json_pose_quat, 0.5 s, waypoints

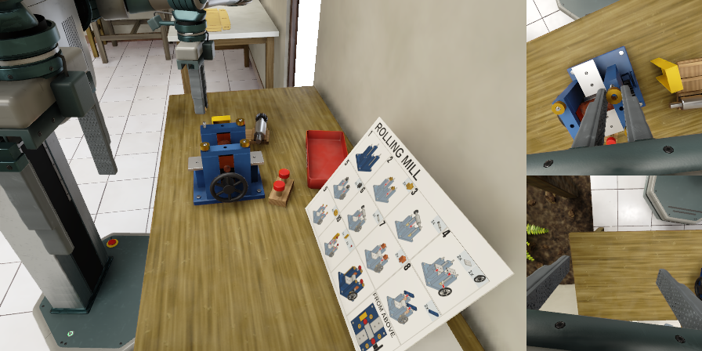R 368 -477 1138, 0 0 -100, 0 100 0, 128. L 422 2 1023, 0 0 -100, 6 100 0, 21. Base. Camera 593 -789 1424, -1 79 -62, 100 2 0
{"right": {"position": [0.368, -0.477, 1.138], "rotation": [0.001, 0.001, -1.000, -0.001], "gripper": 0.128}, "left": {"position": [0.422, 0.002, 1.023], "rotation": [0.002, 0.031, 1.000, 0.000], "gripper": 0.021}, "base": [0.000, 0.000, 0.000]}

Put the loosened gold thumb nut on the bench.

{"right": {"position": [0.368, -0.477, 1.139], "rotation": [0.000, 0.001, -1.000, 0.000]}, "left": {"position": [0.395, 0.035, 0.979], "rotation": [-0.002, 0.578, 0.816, 0.001], "gripper": 0.012}, "base": [0.000, 0.001, 0.000]}
